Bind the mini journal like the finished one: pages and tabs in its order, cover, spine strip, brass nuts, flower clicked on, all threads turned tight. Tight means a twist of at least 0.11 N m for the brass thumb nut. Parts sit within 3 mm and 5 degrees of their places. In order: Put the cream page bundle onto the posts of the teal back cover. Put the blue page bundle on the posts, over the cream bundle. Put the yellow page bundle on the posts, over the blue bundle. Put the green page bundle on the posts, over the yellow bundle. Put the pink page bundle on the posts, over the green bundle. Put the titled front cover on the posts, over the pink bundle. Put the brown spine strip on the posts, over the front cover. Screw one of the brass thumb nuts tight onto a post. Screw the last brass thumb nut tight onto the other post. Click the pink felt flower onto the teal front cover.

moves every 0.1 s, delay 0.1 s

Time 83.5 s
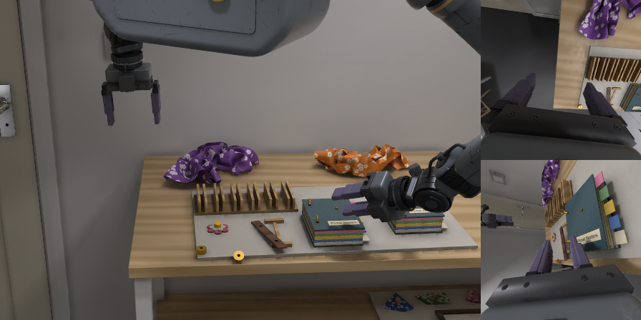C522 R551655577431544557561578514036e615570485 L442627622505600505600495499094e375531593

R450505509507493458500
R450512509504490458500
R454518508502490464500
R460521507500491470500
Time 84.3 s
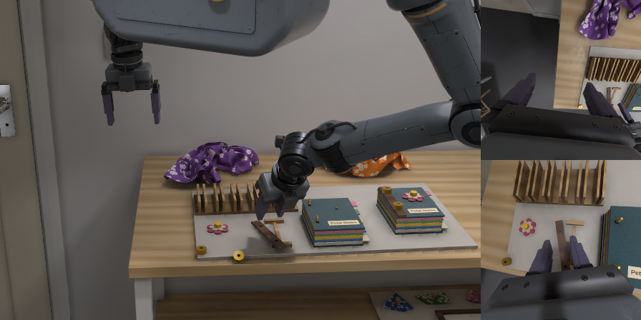C522 R516666584478583551593502537036e597582508 L442627622505600505600495499094e375531593

hold
hold
R500512501500500499500
R501522501
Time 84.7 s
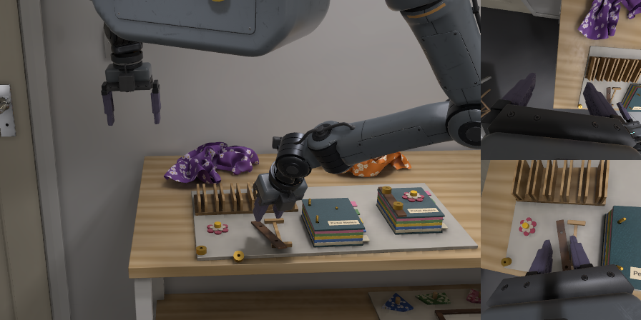C522 R516667584478583551593502537036e596582509 L442627622505600505600495499094e375531593

R500521500
R500514499
R500508500
R500502500
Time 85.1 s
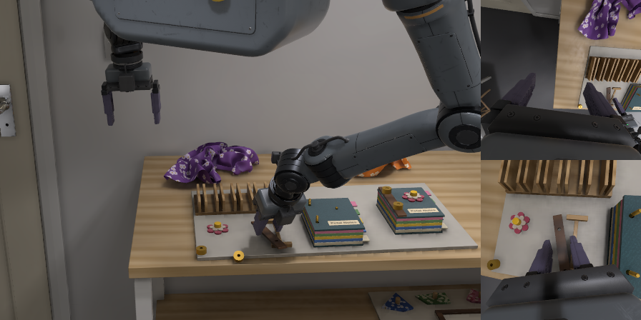C522 R516675584479583551593501537036e592584510 L442627622505600505600495499094e375531593

hold
R501500500500500500464
hold
hold
hold
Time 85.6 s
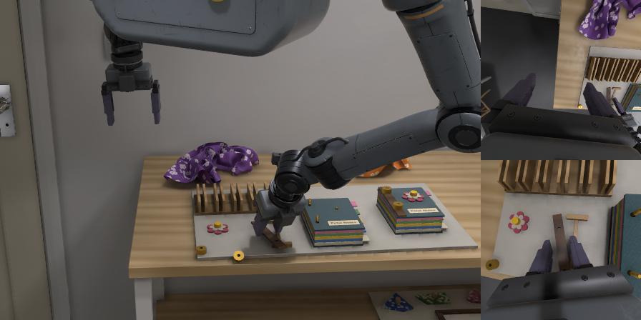C522 R516675584479583551593501537036e592584510 L442627622505600505600495499094e375531593

hold
hold
hold
hold
R499489500
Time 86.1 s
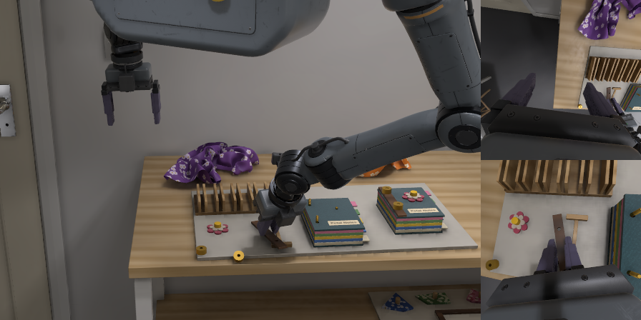C522 R517675584479583551593501537019e592584510 L442627622505600505600495499094e375531593

R500476500500501500500
R504466502501505500500
R510463504501508500500
R526470509502511500500
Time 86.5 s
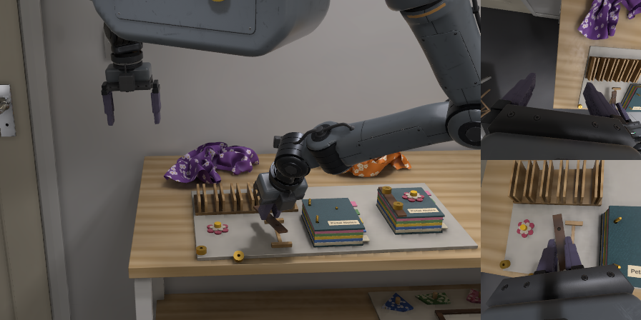C522 R518664585481583553595501532019e595583509 L442627622505600505600495499094e375531593

R541481515504513501500
R544493515504512501500
R538502514503510500500
R529508511502507500500
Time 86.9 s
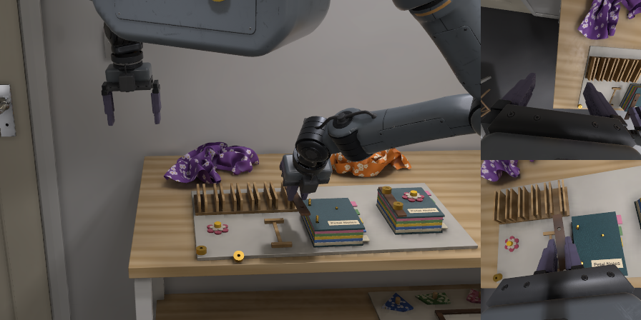C522 R534657590491580559599500515019e603578504 L442627622505600505600495499094e375531593

R521509507502504500500
R511506503
hold
hold
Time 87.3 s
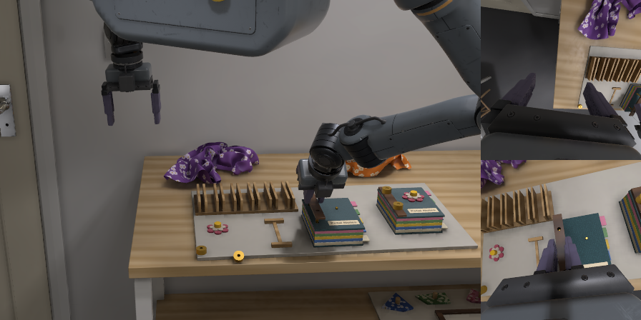C522 R542660592494579561600500510019e605577503 L442627622505600505600495499094e375531593

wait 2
R500501500
R500503500
R500505500499500500500
R499505500
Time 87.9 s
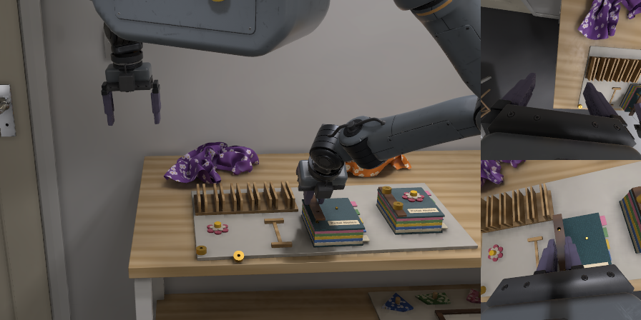C522 R542661592494579561600500510019e605578503 L442627622505600505600495499094e375531593

R500505500
R501506500
R502506500
R501504501
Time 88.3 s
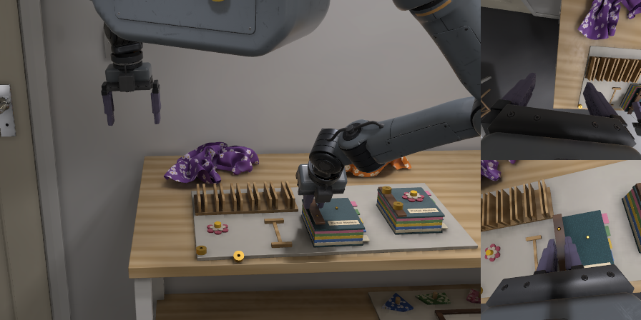C522 R542663592494579561600500510019e604578503 L442627622505600505600495499094e375531593

R499502501
R498501500
R498502499
R499502498
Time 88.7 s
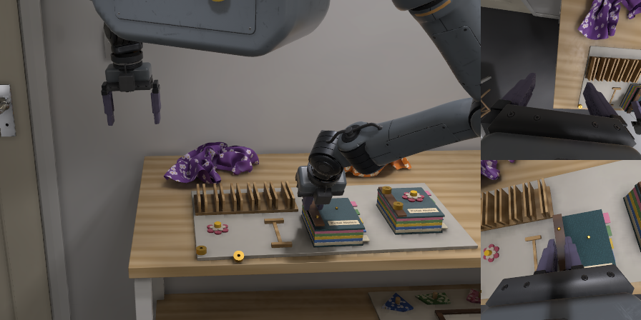C522 R542664593494579561600500510019e603579504 L442627622505600505600495499094e375531593

R501502497
R501502499
R502502501
hold
R501503501
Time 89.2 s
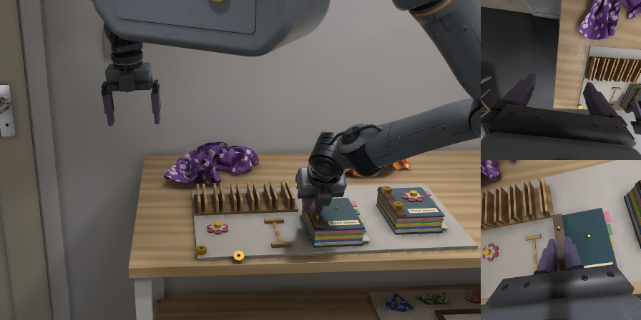C522 R542665592494579561600500510019e603579503 L442627622505600505600495499094e375531593

R500503500
hold
hold
hold
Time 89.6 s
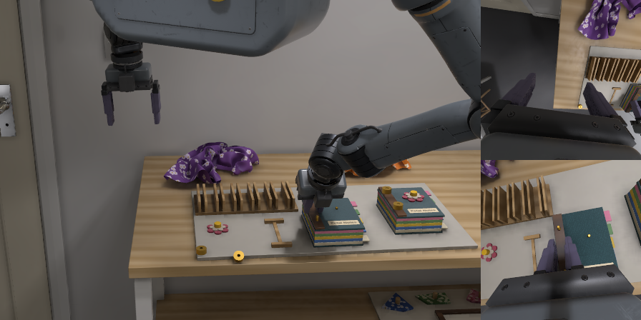C522 R542666592494579561600500510019e603579504 L442627622505600505600495499094e375531593

R500500500500500500515
hold
hold
hold
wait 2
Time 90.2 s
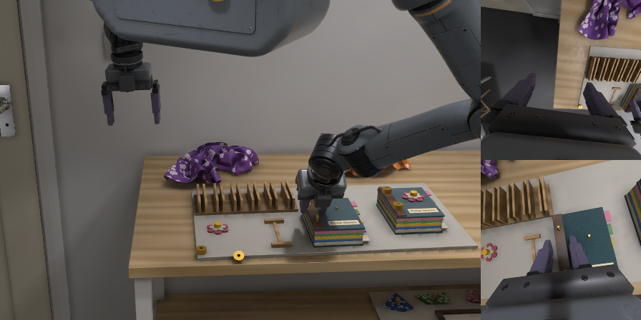C522 R542666592494579561600500510034e603579504 L442627622505600505600495499094e375531593

R500496501
R500485501
R500478500
R501480499
